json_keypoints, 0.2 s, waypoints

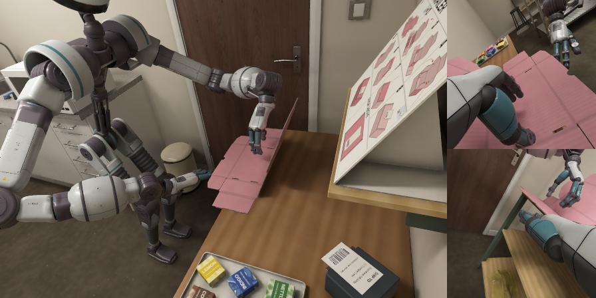R 495 -148 747, 17 25 -95, 56 77 30, 35, tips 72 128 92, 37 177 120, 6 189 126. L 716 62 900, 0 0 -100, -2 100 0, 77, tips 22 -8 154, 29 -105 155, 6 -106 154. Base. Camera 1068 -832 1576, -42 70 -58, 90 40 -16
{"right": {"points": [473.8, -177.8, 861.3, 479.3, -169.6, 738.5, 510.0, -126.8, 755.2], "thumb": [72.2, 127.7, 91.9], "index": [37.4, 177.3, 119.8], "middle": [6.4, 189.5, 126.0]}, "left": {"points": [715.7, 61.6, 1020.4, 715.1, 110.3, 900.4, 717.1, 13.2, 900.3], "thumb": [21.6, -8.3, 153.5], "index": [29.4, -105.4, 154.6], "middle": [6.0, -106.3, 154.5]}, "base": [0.0, 0.0, 0.000]}

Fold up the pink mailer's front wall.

{"right": {"points": [484.2, -170.4, 859.0, 490.3, -160.9, 736.4, 520.8, -118.6, 753.5], "thumb": [73.1, 128.1, 92.4], "index": [37.4, 177.4, 119.6], "middle": [6.4, 189.6, 126.4]}, "left": {"points": [716.1, 57.6, 1002.4, 715.9, 105.3, 882.3, 717.8, 9.8, 882.4], "thumb": [21.7, -10.0, 153.4], "index": [29.4, -105.7, 154.6], "middle": [6.0, -106.9, 154.5]}, "base": [0.5, -0.3, 0.001]}
